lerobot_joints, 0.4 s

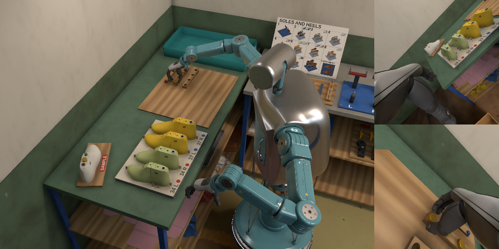R joints 72 85 -76 76 75 -40 27, 495 -649 845, 0 0 -100, 88 -47 0, 33, tips 15 23 125, 24 71 126, 7 71 125. L joints 32 79 -3 122 89 -74 4, 450 350 997, 0 0 -100, -87 50 0, 96, tips 15 12 123, 21 -106 124, 4 -106 125. Torso joints 235. Base. Camera 570 1283 2246, -5 -74 -67, -100 10 -3
{"right_j1.pos": 71.6, "right_j2.pos": 85.4, "right_j3.pos": -76.0, "right_j4.pos": 75.9, "right_j5.pos": 75.1, "right_j6.pos": -40.3, "right_j7.pos": 27.2, "right_grip.pos": 34, "right_thumb_x.pos": 15.2, "right_thumb_y.pos": 23.0, "right_thumb_z.pos": 124.8, "right_index_x.pos": 23.9, "right_index_y.pos": 71.0, "right_index_z.pos": 125.9, "right_middle_x.pos": 6.7, "right_middle_y.pos": 70.8, "right_middle_z.pos": 125.5, "left_j1.pos": 32.4, "left_j2.pos": 79.5, "left_j3.pos": -2.9, "left_j4.pos": 121.5, "left_j5.pos": 88.9, "left_j6.pos": -74.1, "left_j7.pos": 4.0, "left_grip.pos": 100, "left_thumb_x.pos": 15.2, "left_thumb_y.pos": 12.0, "left_thumb_z.pos": 123.1, "left_index_x.pos": 21.2, "left_index_y.pos": -105.7, "left_index_z.pos": 124.2, "left_middle_x.pos": 4.1, "left_middle_y.pos": -106.2, "left_middle_z.pos": 125.3, "t1.pos": 235.4, "forward.pos": 0.0, "left.pos": 0.0, "turn_left.pos": 0.0}

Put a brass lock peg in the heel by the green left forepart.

{"right_j1.pos": 71.3, "right_j2.pos": 85.3, "right_j3.pos": -76.2, "right_j4.pos": 75.7, "right_j5.pos": 75.2, "right_j6.pos": -39.8, "right_j7.pos": 27.1, "right_grip.pos": 25, "right_thumb_x.pos": 15.2, "right_thumb_y.pos": 30.0, "right_thumb_z.pos": 124.8, "right_index_x.pos": 23.9, "right_index_y.pos": 64.0, "right_index_z.pos": 125.9, "right_middle_x.pos": 6.6, "right_middle_y.pos": 65.8, "right_middle_z.pos": 125.5, "left_j1.pos": 32.4, "left_j2.pos": 79.5, "left_j3.pos": -3.0, "left_j4.pos": 121.5, "left_j5.pos": 88.9, "left_j6.pos": -74.1, "left_j7.pos": 4.0, "left_grip.pos": 100, "left_thumb_x.pos": 15.2, "left_thumb_y.pos": 11.9, "left_thumb_z.pos": 123.1, "left_index_x.pos": 21.2, "left_index_y.pos": -105.6, "left_index_z.pos": 124.3, "left_middle_x.pos": 4.1, "left_middle_y.pos": -106.1, "left_middle_z.pos": 125.3, "t1.pos": 235.4, "forward.pos": -0.1, "left.pos": 0.0, "turn_left.pos": 0.0}
